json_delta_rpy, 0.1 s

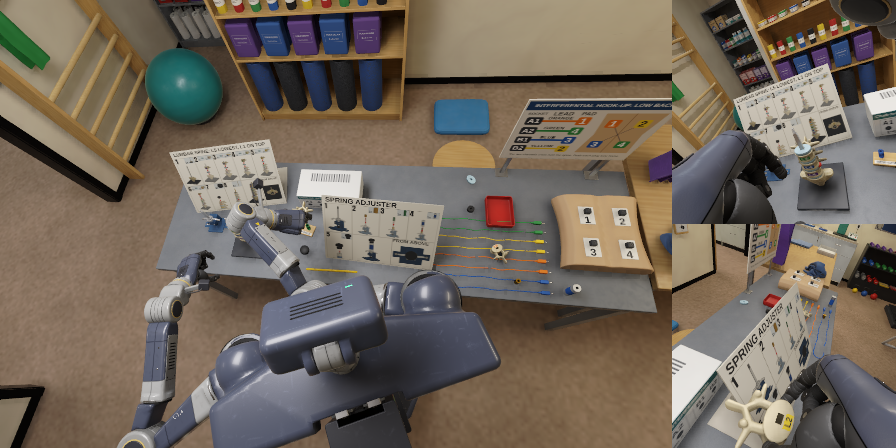R 503 27 308, 34 -15 -93, -42 -91 -1, 23, tips 15 20 125, 15 73 125, 7 44 63, -10 43 56, -22 42 51. L 423 329 345, 17 -26 -95, -98 0 -17, 30, tips 15 -16 124, 15 -78 125, 7 -43 74, -10 -40 66, -21 -39 59. Base. Camera -19 -71 1305, 42 -1 -91, -31 -94 -14

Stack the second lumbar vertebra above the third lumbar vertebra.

{"right": {"position": {"x": -0.1, "y": 0.6, "z": 0.0}, "grip": 0.09}, "left": {"position": {"x": -0.2, "y": 0.6, "z": -0.1}, "grip": 0.32}, "base": {"forward": 5.0, "left": 18.9, "turn_left": 0.0}}
